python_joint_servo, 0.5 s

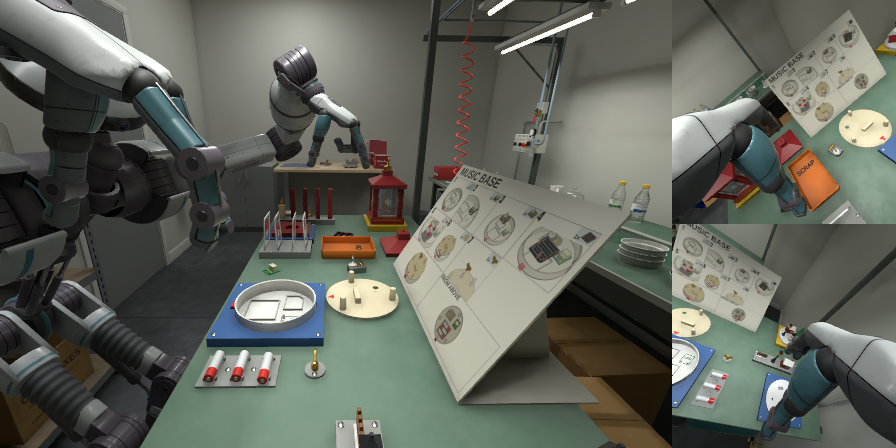R joints 143 76 -64 121 -91 98 -136, 587 -370 275, 0 0 -100, 100 0 0, 119, tips 21 -14 152, 30 130 154, 6 130 155. L joints 142 56 -69 118 81 -98 60, 662 206 256, 0 0 -100, -100 0 0, 85, tips 22 14 152, 22 -129 153, 8 -55 95. Torso joints 281. Camera 792 -577 346, -16 94 -31, 98 17 1
right.servo_j([2.500, 1.321, -1.117, 2.106, -1.584, 1.714, -2.378])
right.gripper.move(0.119)
right.move_thumb(0.021, -0.014, 0.152)
right.move_index(0.030, 0.130, 0.154)
right.move_middle(0.006, 0.130, 0.155)
left.servo_j([2.486, 0.970, -1.209, 2.060, 1.420, -1.718, 1.042])
left.gripper.move(0.085)
left.move_thumb(0.022, 0.014, 0.152)
left.move_index(0.022, -0.129, 0.153)
left.move_middle(0.008, -0.055, 0.095)
torso.move(0.281)

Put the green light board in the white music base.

right.gripper.move(0.093)
right.move_index(0.023, 0.130, 0.153)
right.move_middle(0.007, 0.061, 0.119)
left.move_index(0.022, -0.130, 0.153)
left.move_middle(0.009, -0.055, 0.094)
